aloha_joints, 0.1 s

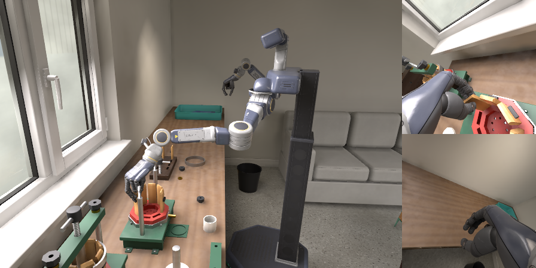R joints 85 83 -49 114 78 -99 30, 397 -376 404, 0 0 -100, 99 -17 0, 16, tips 15 31 124, 23 63 126, 6 62 126, -10 40 66, -22 39 59. L joints 79 77 -82 53 51 -57 38, 462 714 188, -1 2 -100, -52 -85 -1, 5, tips 15 -37 124, 24 -57 125, 7 -57 126, -11 -43 56, -22 -42 51. Torso joints 612. Base. Camera -85 1499 735, 33 -89 -31, -94 -35 1
[1.381, 1.337, -1.436, 0.917, 0.894, -0.997, 0.670, 0.05, 0.015, -0.037, 0.124, 0.024, -0.057, 0.125, 0.007, -0.057, 0.126, -0.011, -0.043, 0.056, -0.022, -0.042, 0.051, 1.484, 1.441, -0.856, 1.989, 1.360, -1.735, 0.521, 0.17, 0.015, 0.031, 0.124, 0.023, 0.063, 0.126, 0.006, 0.062, 0.126, -0.010, 0.040, 0.066, -0.022, 0.039, 0.059, 0.612, 0.000, 0.000, 0.000]

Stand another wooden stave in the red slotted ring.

[1.376, 1.323, -1.438, 0.905, 0.885, -0.983, 0.669, 0.00, 0.016, -0.051, 0.119, 0.023, -0.051, 0.122, 0.006, -0.049, 0.122, -0.011, -0.043, 0.056, -0.021, -0.041, 0.051, 1.483, 1.441, -0.856, 1.989, 1.359, -1.735, 0.521, 0.16, 0.015, 0.032, 0.124, 0.024, 0.062, 0.125, 0.006, 0.062, 0.126, -0.010, 0.040, 0.066, -0.021, 0.039, 0.060, 0.612, 0.000, 0.000, 0.000]
